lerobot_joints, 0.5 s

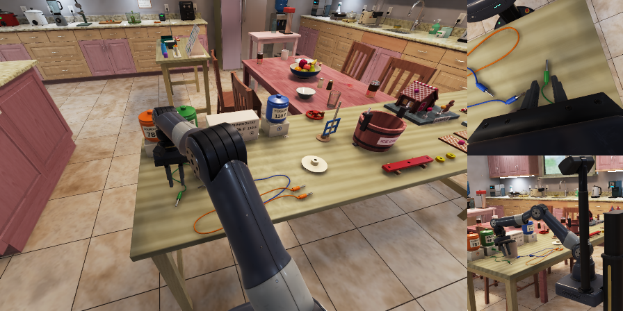R joints -20 54 45 9 104 -158, 539 207 65, -41 2 -91, 4 100 0, 27. Torso joints 393. Base. Head -14 40. Camera 24 133 588, 74 -19 -64, -24 -97 0
{"j1.pos": -19.6, "j2.pos": 53.5, "j3.pos": 44.8, "j4.pos": 9.1, "j5.pos": 103.8, "j6.pos": -158.0, "grip.pos": 25, "t1.pos": 392.6, "forward.pos": 0.0, "left.pos": 0.0, "turn_left.pos": 0.0, "pan.pos": -14.1, "tilt.pos": 39.8}

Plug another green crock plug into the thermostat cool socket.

{"j1.pos": -20.1, "j2.pos": 54.1, "j3.pos": 49.4, "j4.pos": 8.5, "j5.pos": 99.2, "j6.pos": -158.6, "grip.pos": 25, "t1.pos": 392.7, "forward.pos": 0.0, "left.pos": 0.0, "turn_left.pos": 0.0, "pan.pos": -14.3, "tilt.pos": 39.8}
